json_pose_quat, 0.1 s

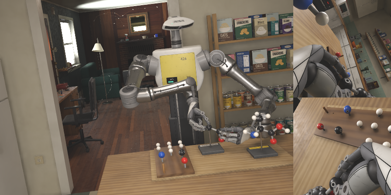R 501 144 146, 45 72 -53, 38 -69 -62, 15, tips 16 35 134, 26 65 136, 7 68 136, -11 43 71. L 530 221 113, -16 -97 18, -96 19 21, 22, tips 16 -32 134, 25 -70 135, 6 -70 135, -11 -47 60. Base. Camera 2174 164 648, -97 -18 -19, -16 98 -12
{"right": {"position": [0.501, 0.144, 0.146], "rotation": [0.385, -0.869, -0.088, -0.297], "gripper": 0.015, "thumb": [0.016, 0.035, 0.134], "index": [0.026, 0.065, 0.136], "middle": [0.007, 0.068, 0.136], "ring": [-0.011, 0.043, 0.071]}, "left": {"position": [0.530, 0.221, 0.113], "rotation": [0.634, 0.464, -0.441, 0.434], "gripper": 0.022, "thumb": [0.016, -0.032, 0.134], "index": [0.025, -0.070, 0.135], "middle": [0.006, -0.070, 0.135], "ring": [-0.011, -0.047, 0.060]}, "base": [0.000, 0.000, 0.000]}

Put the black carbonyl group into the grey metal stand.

{"right": {"position": [0.502, 0.148, 0.145], "rotation": [0.388, -0.868, -0.089, -0.297], "gripper": 0.000, "thumb": [0.016, 0.036, 0.134], "index": [0.025, 0.065, 0.136], "middle": [0.007, 0.062, 0.134]}, "left": {"position": [0.529, 0.216, 0.116], "rotation": [0.632, 0.463, -0.444, 0.434], "gripper": 0.006, "thumb": [0.018, -0.062, 0.122], "index": [0.023, -0.055, 0.130], "middle": [0.006, -0.054, 0.128]}}
